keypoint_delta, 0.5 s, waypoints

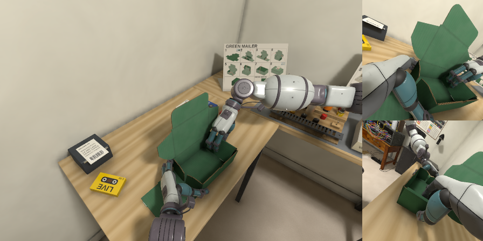R 160 570 519, -12 99 -12, -69 -17 -71, 30, tips 22 33 153, 30 83 154, 6 82 154. L 35 587 382, 63 46 62, 69 3 -72, 119, tips 17 23 144, 30 -144 142, 6 -140 147. Base. Camera 615, 0 64 77, 100 0 0

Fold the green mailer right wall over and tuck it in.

R485508486526495527530511532t500500500i500499501m500500501 L499500499500501501500500501t501497501i500500500m500500500 B500500500
